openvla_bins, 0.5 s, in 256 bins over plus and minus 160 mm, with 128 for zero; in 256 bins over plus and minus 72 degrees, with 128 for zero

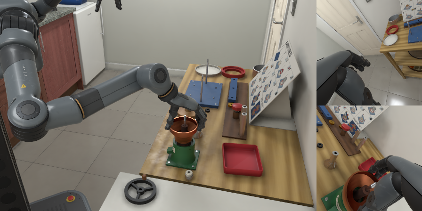R 88 62 1000, 1 86 51, 98 -10 15, 89, tips 16 -10 123, 28 95 124, 6 95 125, -16 88 121. L -249 -488 1503, 0 87 50, -88 24 -40, 96, tips 17 13 122, 29 -106 123, 6 -107 125, -18 -107 121. Camera 705, -1 -87 -50

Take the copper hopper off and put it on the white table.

125 66 82 128 128 128 196 128 128 128 128 128 128 128 128 128 128 128 128 128 128 128 128 128 128 255 128 128 128 128 128 128 128 128 128 128 128 128
